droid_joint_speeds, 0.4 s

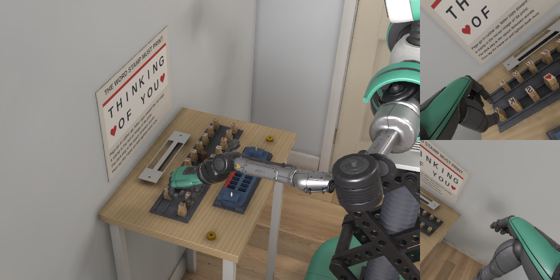R joints -2 138 40 109 118 -67 47, 442 -178 1278, 0 0 -100, 100 0 0, 96, tips 15 -12 123, 21 106 124, 4 106 125, -13 107 122, -28 104 102. L joints 65 84 -77 101 60 -31 32, 535 428 907, 16 0 -99, -99 1 -16, 11, tips 15 -28 125, 15 -64 125, 6 -44 75, -10 -40 66, -22 -39 60. Torso joints 279. Base. Camera 45 1426 1939, 30 -74 -60, -92 -38 0

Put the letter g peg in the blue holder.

[0.00, 0.01, 0.00, 0.00, 0.00, 0.00, 0.00, 0.00, 0.000, 0.000, 0.000, 0.000, 0.000, 0.000, 0.000, 0.000, 0.000, 0.000, 0.000, 0.000, 0.000, 0.000, 0.000, -0.01, -0.01, 0.00, -0.03, 0.01, 0.02, -0.02, 0.89, 0.000, 0.000, 0.000, 0.000, 0.000, 0.000, 0.000, 0.000, 0.000, 0.000, 0.000, 0.000, 0.000, 0.000, 0.000, 0.000, 0.000, 0.000, 0.000]
